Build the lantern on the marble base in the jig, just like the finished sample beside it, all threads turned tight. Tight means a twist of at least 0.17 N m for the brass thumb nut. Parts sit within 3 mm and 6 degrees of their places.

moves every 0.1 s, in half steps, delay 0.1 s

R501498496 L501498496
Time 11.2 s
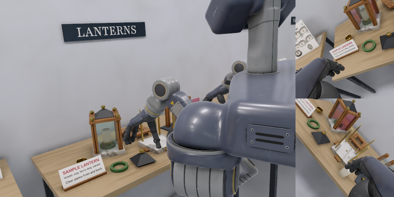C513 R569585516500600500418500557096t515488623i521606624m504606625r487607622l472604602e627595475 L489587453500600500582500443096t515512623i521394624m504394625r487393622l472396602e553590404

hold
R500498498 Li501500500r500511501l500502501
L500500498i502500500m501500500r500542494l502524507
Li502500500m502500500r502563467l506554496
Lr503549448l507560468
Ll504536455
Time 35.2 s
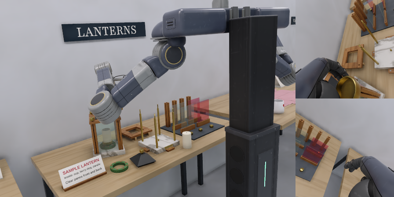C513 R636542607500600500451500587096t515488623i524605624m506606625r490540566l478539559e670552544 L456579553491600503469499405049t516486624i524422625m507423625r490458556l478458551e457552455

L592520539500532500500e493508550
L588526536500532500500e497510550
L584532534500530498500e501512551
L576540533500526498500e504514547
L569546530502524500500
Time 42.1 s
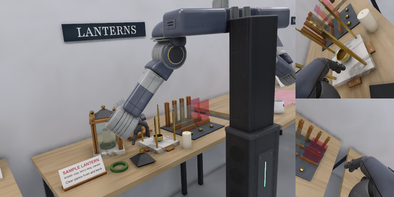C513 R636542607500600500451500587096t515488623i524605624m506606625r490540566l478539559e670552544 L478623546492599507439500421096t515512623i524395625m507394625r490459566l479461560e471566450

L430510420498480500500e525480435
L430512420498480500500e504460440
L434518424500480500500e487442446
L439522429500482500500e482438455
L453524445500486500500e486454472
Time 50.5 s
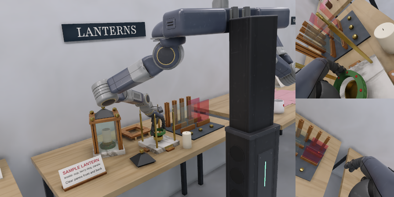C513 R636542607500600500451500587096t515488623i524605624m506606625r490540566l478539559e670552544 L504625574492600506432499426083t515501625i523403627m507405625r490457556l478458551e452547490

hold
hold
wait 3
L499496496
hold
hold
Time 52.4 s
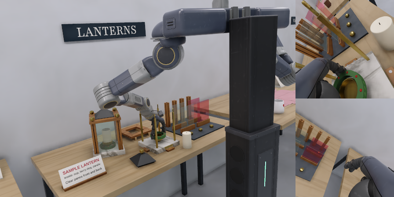C513 R636542607500600500451500587096t515488623i524605624m506606625r490540566l478539559e670552544 L504629574492599507432500426083t515501625i523403627m507405625r490457556l478458551e453549490

L500510498
L500508498
L500508498
L500510498
L500510498
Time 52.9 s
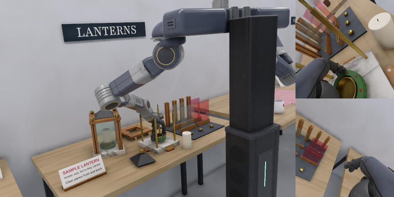C513 R636542607500600500451500587096t515488623i524605624m506606625r490540566l478539559e670552544 L504632574492599507432500426083t515501625i523403627m507405625r490457556l478458551e454551490

L500508498
L500508498
L500510498t500490501i500502500
L500510498
L500510498
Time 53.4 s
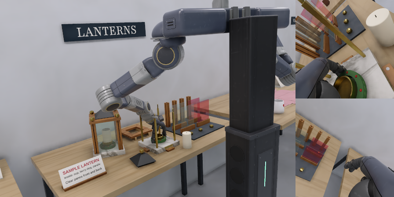C513 R636542607500600500451500587096t515488623i524605624m506606625r490540566l478539559e670552544 L504635574492599507432500426082t515501625i523403627m507405625r490457556l478458551e455552490

L500508498t500488501m500511500
L500498498
hold
L498500498
hold
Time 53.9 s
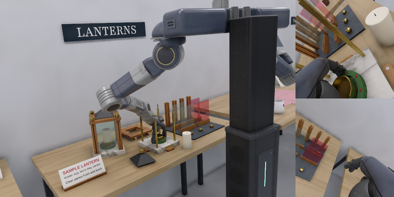C513 R636543607500600500451500587096t515488623i524605624m506606625r490540566l478539559e670552544 L504636574492599507432500426082t516501625i523404627m507405625r490457556l478458551e456553490

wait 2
Lt499490501m500510500
Lt500495500m500505500
Lt500501500i500499500m500499500
Lt500502500i500498500m500498500
Lt500503500i500497499m500497500
Lt500503500i500497499m500496500
Lt500504500i500495499m500493500r500502502l500501502
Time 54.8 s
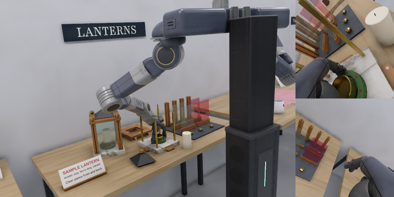C513 R636542607500600500451500587096t515488623i524605624m506606625r490540566l478539559e670552544 L504636574492599507432500426087t515504625i524401627m507403625r490457556l478458551e455553490

Lt500504499i500492497r500502506l500501503
Lt500503499i500491497r500500505
Li500496499r500500503l501502504
Li500501501r500500502
Lr500500502l501501503
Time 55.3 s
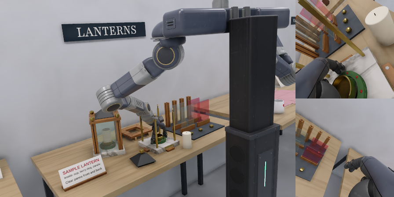C513 R636542607500600500451500587096t515488623i524605624m506606625r490540566l478539559e670552544 L504636574492599507432500426096t515510624i523393624m507396625r490459561l478460555e455553490

Lr500500502
Lr500500502l500500502
Lr500500502
hold
Lr500501501
L500498498
L500486498
L500468498
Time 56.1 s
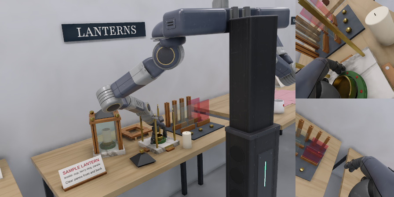C513 R636542607500600500451500587096t515488623i524605624m506606625r490540566l478539559e670552544 L504636574492599507433500426096t515510624i523396625m507396625r490460566l478461559e455553490

L500448498
L500432498
L503424496500502500500e478462499
L505418495e478456501
L515422492500502500500
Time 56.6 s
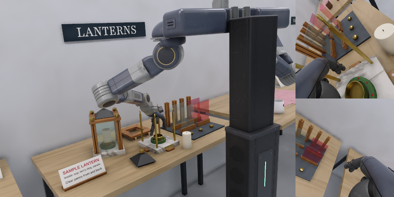C513 R636543607500600500451500587096t515488623i524605624m506606625r490540566l478539559e670553544 L504621574492599507432500427096t515510624i523396625m507396625r490460566l479461559e451546489

L523430491500504500500
L532440486500506500500
L539450483500508500500
L545460482500510500500
L551468479500510500500e501488522
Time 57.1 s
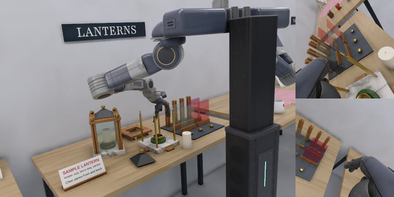C513 R636542607500600500451500587096t515488623i524605624m506606625r490540566l478539559e670552544 L511603572492599507429500430096t515510624i523396625m507396625r490460566l479461559e448539490

L562478474500512500500e504494527
L571486471500514500500e510502532
L568496473500512498500
L560504476500510498500
L551514479500510500500
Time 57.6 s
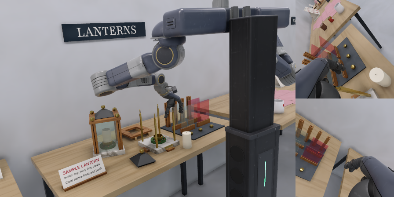C513 R636542607500600500451500587096t515488623i524605624m506606625r490540566l478539559e670552544 L528597566493599508421500438096t515510624i523396625m507396625r490460566l479461559e450539497

L543524482500508500500
L534532485500506500500
L526538487500506500500
L520546489
L513552492500502500500
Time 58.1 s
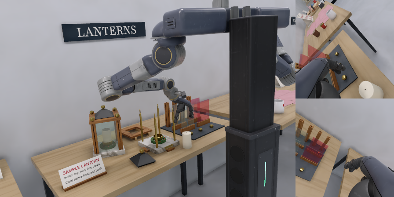C513 R636543607500600500451500587096t515488623i524605624m506606625r490540566l478539559e670552544 L540605561494599508417499444096t515510624i523396625m507396625r490460566l479461559e455545502

L507550495
L503542496502502498500e508514499
L501526496
L501510496500500500500
hold
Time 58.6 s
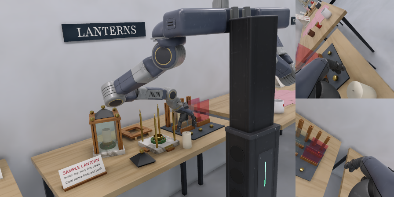C513 R636543607500600500451500587096t515488623i524605624m506606625r490540566l478539559e670552544 L542617561494599509416500446096t515510624i523396625m507396625r490460566l479461559e458551501

hold
L498518500t500497501i500502501m500501500
L498536502t500487501i500511501m500510500
L498540500i500512501m500512500
L500536498i500509500m500510500
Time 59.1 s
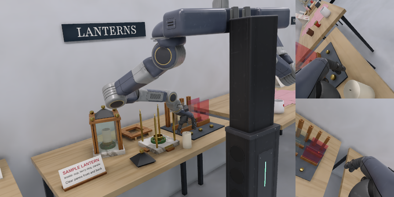C513 R636542607500600500451500587096t515488623i524605624m506606625r490540566l478539559e670552544 L542621561494599508416500445090t515505625i523400626m507399625r490460566l479461559e459553501

L500530498i500499500m500502500
L500522498i500500499m500502500
L498510498t500496500m500502500
L498502498t500489500i500504500m500506499r500499498l500499498
Lt500499500i501500500m500501500r500500501l500500501
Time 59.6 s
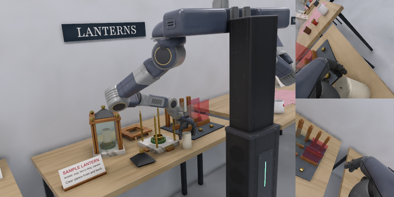C513 R636543607500600500451500587096t515488623i524605624m506606625r490540566l478539559e670552544 L542628561494599508416500446073t515496625i523408625m507409625r490460566l479461559e461556501

Lt500504500i500501500m500499500r500500501
Lt500498500i500503500m500504501
Lt500497500i500504500m500505500
Li500505500m500505500
Lt500497500i500504500m500505500
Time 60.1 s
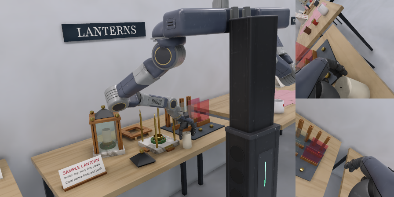C513 R636543607500600500451500587096t515488623i524605624m506606625r490540566l478539559e670552544 L542628561494599509416500446063t515491625i524412626m507415626r490460566l478461560e461556501

Li500505500m500505500
Lt500497500i500505500m500505500
Lt500497500i500505500m500505500
Lt500497500i500505500m500505500
Lt500497500i500505500m500505500
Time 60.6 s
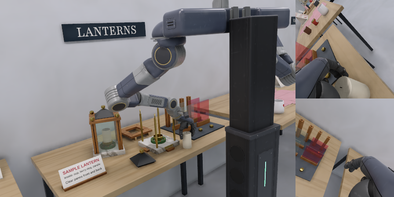C513 R636543607500600500451500587096t515488623i524605624m506606625r490540566l478539559e670552544 L542628561494599509416500445052t515487625i524420626m506422625r490460566l478461560e461556501

Lt500496500i500505500m500501500
Lt500496500i500505500
Lt499500500i500502500
Lt500494499i500503499m500504499r500500499l501500499
Lt501487498i499506499m500508498r500500497l501500497
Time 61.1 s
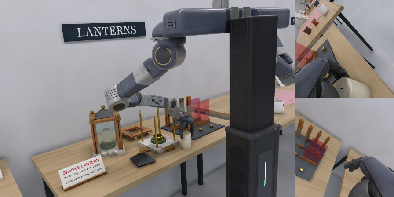C513 R636543607500600500451500587096t515488623i524605624m506606625r490540566l478539559e670552544 L542628561494599509416500445045t515485625i524425626m506425626r490460566l478461560e461556501

L500496498t502482496i499508498m500509497
L500476498t502483497i499509499r500500497l501500497
L500450498t501482497i499510499m499509498r500500497l501499497
L498424498i499510498r500500497
L501406496r500500497l500500498
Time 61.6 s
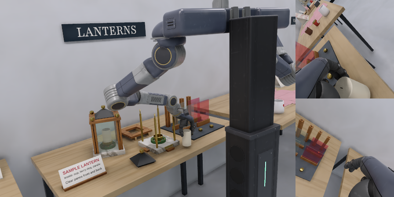C513 R636543607500600500451500587096t515488623i524605624m506606625r490540566l478539559e670552544 L542623561494599509416500445041t516483624i524426626m506427625r490460562l479461556e460554501

L498396498r500500497l500500498e479452517
L498392498e479448519
L496392499500498500500e481446520
L492394501r500499498l500499499e480444515
L486398502500498500500e482444512
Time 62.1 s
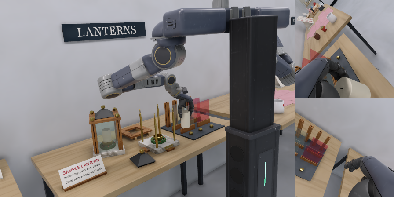C513 R636543607500600500451500587096t515488623i524605624m506606625r490540566l478539559e670552544 L541595561494599509417500445041t515483624i524426625m506428625r490460559l479460553e454541505

L482406502500496500500e485448506
L475416505500496500500r499499499l500499499e484454498
L469428508500496500500e485458492
L466446510500494500500
L464462509500492500500r500498499
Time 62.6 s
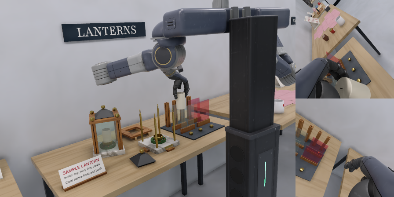C513 R636543607500600500451500587096t515488623i524605624m506606625r490540566l478539559e670553544 L535571563494599509418500442041t515483624i524426625m506428625r490458557l478459551e450528506

L458474512498492500500
L449486515498492500500
L445498517500490500500
L445512515500490500500
L447524515500490500500e492512469
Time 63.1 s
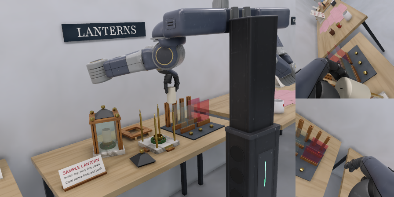C513 R636543607500600500451500587096t515488623i524605624m506606625r490540566l478539559e670552544 L523565568493600507423500436041t515483624i524426625m506428625r490457556l478459551e447525499

L447536515500490500500e494516469
L452548514500492500500e498524471
L458558512500492500500e502532474
L464568511502492500500e505534478
L471578508502494500500
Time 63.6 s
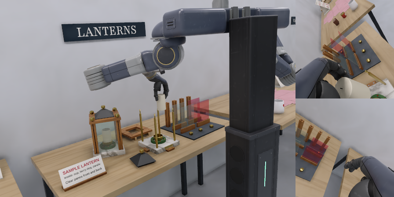C513 R636542607500600500451500587096t515488623i524605624m506606625r490540566l478539559e670552544 L510577572493600506429500430041t515483624i524426625m506428625r490457556l478459551e446531491

L477586505500496500500
L483590504
L490588501500498502500e515540492
L494582499e515534494
L496564499e513528496
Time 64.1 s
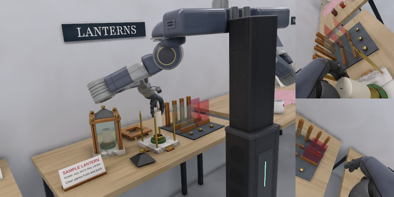C513 R636542607500600500451500587096t515488623i524605624m506606625r490540566l478539559e670552544 L504601574493600506432499427041t515483624i524426625m506428625r490457556l478459551e449543487

L498544498e508520497
L500522498e504510499
Le502504498
L500498498
hold
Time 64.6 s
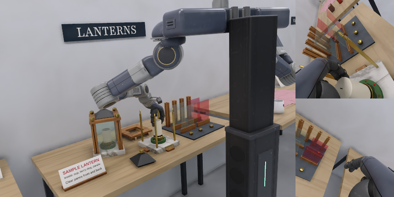C513 R636542607500600500451500587096t515488623i524605624m506606625r490540566l478539559e670552544 L503612574492600506432499427041t515483624i524426625m506428625r490457556l478459551e452548486

hold
L500502498
L500506500
L500508500
L500506498t500482497m501508498
L501506496
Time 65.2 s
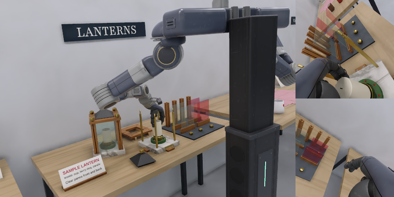C513 R636542607500600500451500587096t515488623i524605624m506606625r490540566l478539559e670552544 L503613575492600506432499427041t515483624i524426625m506428625r490457556l478459551e452549486

L501508496
L500508498
L498510498
L498508498
L499508496
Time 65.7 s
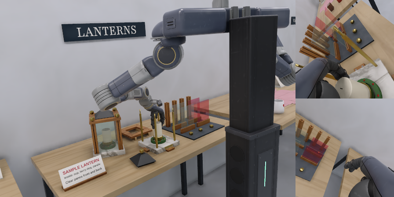C513 R636542607500600500451500587096t515488623i524605624m506606625r490540566l478539559e670552544 L503616575492600506432499427041t514483624i524427625m507427625r490457556l478459551e453550486

L501508496
L500506498
hold
L498500498
hold
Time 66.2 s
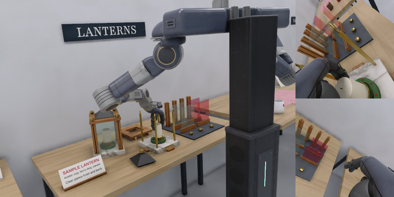C513 R636542607500600500451500587096t515488623i524605624m506606625r490540566l478539559e670552544 L503618575492600506432499427041t515483624i524427625m507427625r490457556l478459551e454551486

Lt502482496
R496500497t500504501i500493501m500496500 Lt501486498i499507499m500507498
R482506502t500512501i500485501m500488500 Lt500495500i500502500m500502500
R463512507500498500500i500486500m500488500 Lt500501500i500499500m500499500
R442522514t500513500i500489500m500488500 Lt500502500i500498500m500498500
R425530520500498500500t500512500i500488500m500488500 Lt500503500i500497500m500497500
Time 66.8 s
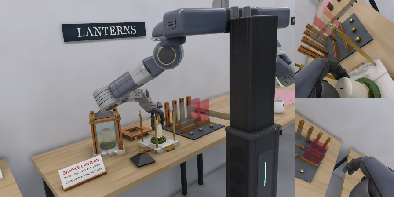C513 R632544608500600500451500587080t515498624i524591625m506596625r490540566l478539559e669553546 L503618575492600506432499427043t515484625i524425625m507426626r490457556l478459551e454551486

R414532523500496500500t500513500i500488500m500488500 Lt500504500i500496500m500496500
R410534524502496500500t500513500i500488500m500488500 L500498498t500507500i500491500m500490500r500502504l500500503
R410536524t500511500i500495500m500489500e472512539 L501486496r500501503l500501503
R410536524502496500500t500503500i500497500m500495500e472508541 L501470496t500503500r500502506l501502506e490484501
R410536524t500502500m500496500e468506542 L500456498m499498500r500501504e488478502
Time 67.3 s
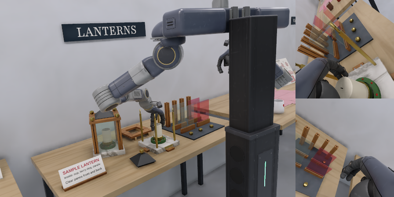C513 R609554615500600500448500586044t515517624i524575625m506577625r490540566l478539559e662557556 L503617575492600506432499427060t515491625i524416625m507417626r490458559l478459553e453551486

R410536524500498500500t500502500i500497500 L498450498r500500504l500500503e488476500
R410536524500496500500t501512498i499493499m500493498r500501498l501501498 L493458491500498498500r500500502l500500502e489480492
R410536524t500503500i500498500m500498500r500501500l501500500 L484464484500492498500r500500502
R408534524502496500500t500498500i500502500m500502500r500500501 L464458471500486498500
R408534524m500503501l500500501 L445446456498480498500r500500502l501500501
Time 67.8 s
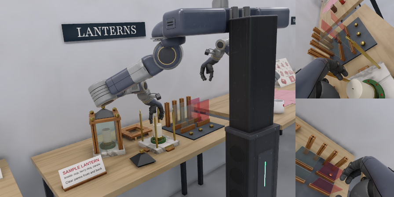C513 R584564623501600499446501584030t516525624i523569625m506570624r490541565l479539558e652559568 L501605573493600506434500425062t515492625i524415625m506415626r490459564l478461559e450545484

R410536524502498502500 L434444449498476498500r500501501
R410536524502496502500 L433446446498476498500r500501501e490468424
R410536524502496500500 L433448446497476495500e494464425
R412536526502498500500 L433448446497476495500e502468426
R414538526502498500500 L432448448498474498500e508472426
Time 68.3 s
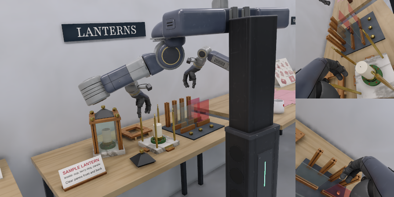C513 R558575630500600499443501582038t515520624i523573625m506573625r490540566l479539559e637559579 L484591560495600503452500412062t515492625i524415625m506415626r490460566l479461560e447538463

R414538526502496500500 L433450446498474498500e513474431
R414538526502496502500 L433450444499476496500e517472432
R416538527 L433450446499476496500e519470438
R426536522500498502500 L433450446499474496500
R441534520 L434452449498476498500
